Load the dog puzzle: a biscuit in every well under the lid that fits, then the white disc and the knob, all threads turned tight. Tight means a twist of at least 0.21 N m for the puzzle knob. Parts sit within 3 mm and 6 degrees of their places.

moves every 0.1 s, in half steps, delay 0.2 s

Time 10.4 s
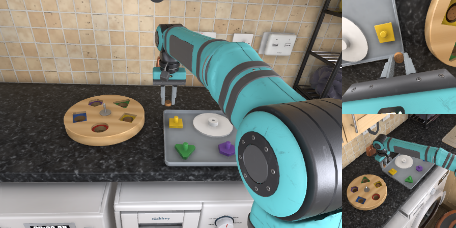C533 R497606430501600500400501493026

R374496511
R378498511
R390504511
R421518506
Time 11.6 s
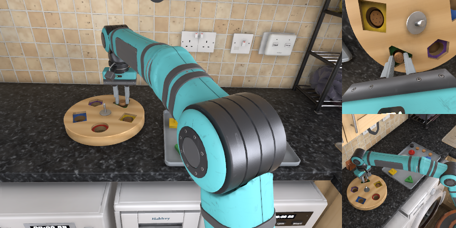C533 R460610433500600500400500493026

hold
hold
R504494499
R521476496
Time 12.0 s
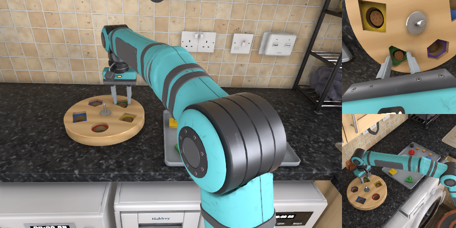C533 R460610433500600500400500493041

R543458493
R580454488
R611464483
R633478482
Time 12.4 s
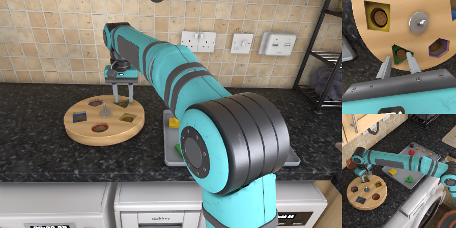C533 R466605433500600500400500493041

R639486481
R639492481
R637494481
R637496481
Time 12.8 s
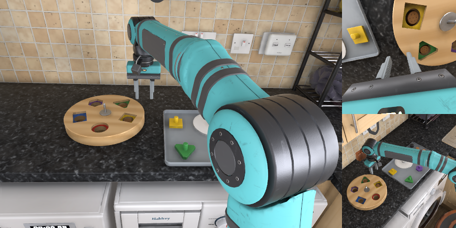C533 R487603430500600500400500494041

R639496481
R639498481
R639496481
R637498481
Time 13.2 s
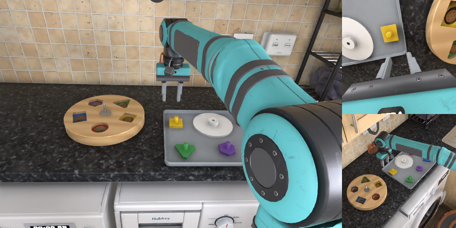C533 R512602427500600500400500493041

R637496481
R637498481
R637500481
R637500481
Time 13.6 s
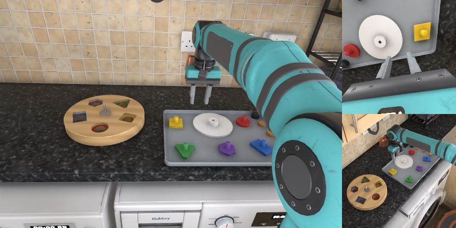C533 R536602424500600500400500493041

R637502481
R637504483
R635508482
R631514482
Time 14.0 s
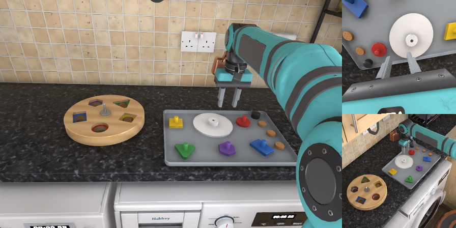C533 R564603421499600500400499493041

R621520483
R592530487
R560536491
R527528495
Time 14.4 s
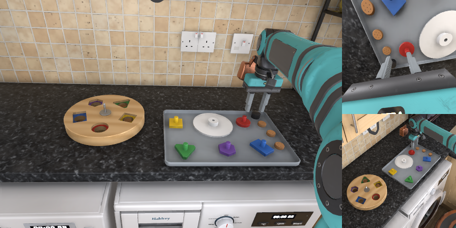C533 R586607418499600500400499494041

hold
hold
hold
hold
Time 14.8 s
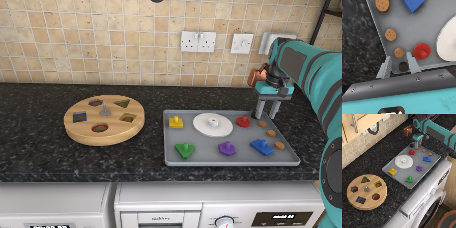C533 R589610418500600500400500493041

hold
hold
R496498500
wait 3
R498514498
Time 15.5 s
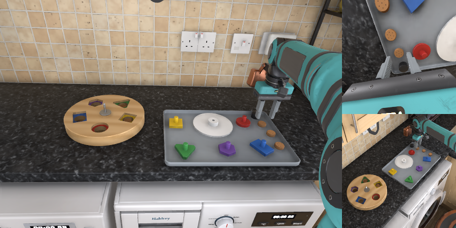C533 R589611418500600500400500493041

R498532498
R498540498
R500534498
R500520498
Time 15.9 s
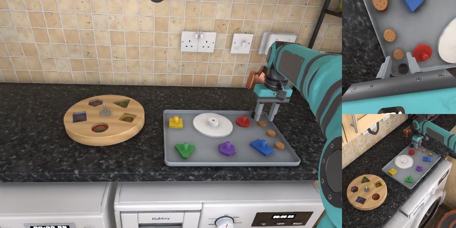C533 R589615418500600500400500493041

R500508498
R498500498
hold
hold
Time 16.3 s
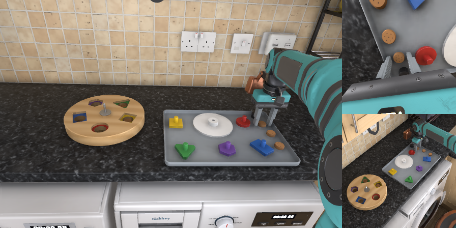C533 R589618418500600500400500493041

R498498498500500500485
hold
hold
hold
R498480498
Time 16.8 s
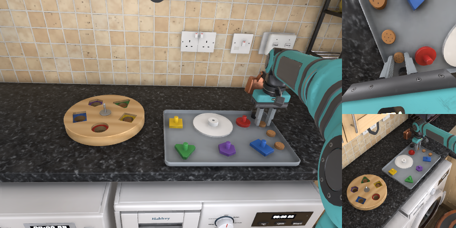C533 R589618418500600500400500493027

R496452498
R474430495
R435430488
R399444482
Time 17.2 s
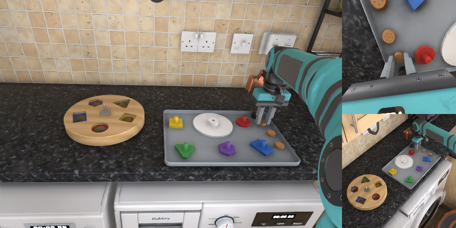C533 R589614418500600500400500493026

R376462479
R370474478
R368482478
R368486476
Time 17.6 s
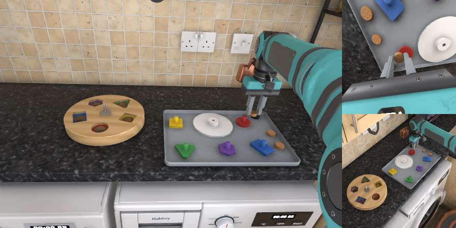C533 R572604415500600500400500493026

R368488476
R368492476
R368494478
R368494478
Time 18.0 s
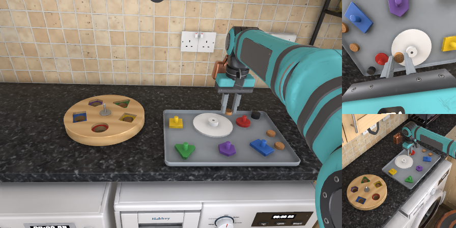C533 R548602411501600500400501493026

R368496478
R368496476
R368498476
R368496476
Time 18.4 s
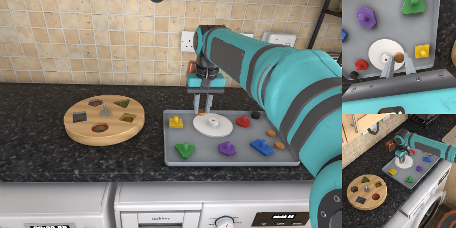C533 R525602407501600500400501493026

R368498478
R368498478
R368498478
R370500478
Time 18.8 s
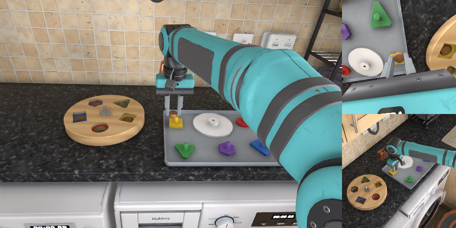C533 R501602403501600500400501493026

R370502478
R370502478
R370504478
R372510478
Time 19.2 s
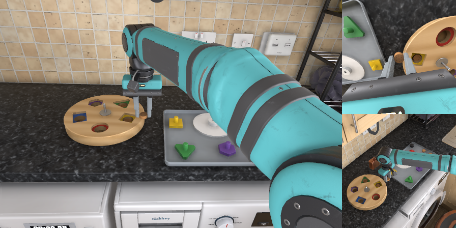C533 R474602399501600500400501493026

R378516479
R401528482
R439538488
R472536495
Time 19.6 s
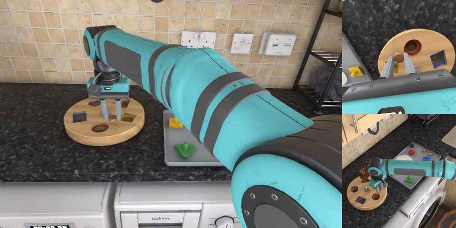C533 R452605395501600500400501493026

R492522497
hold
hold
hold
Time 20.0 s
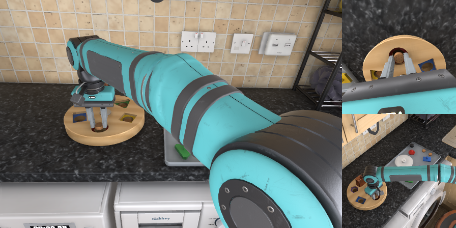C533 R449610394500600500400500493026

hold
hold
R506498499
hold
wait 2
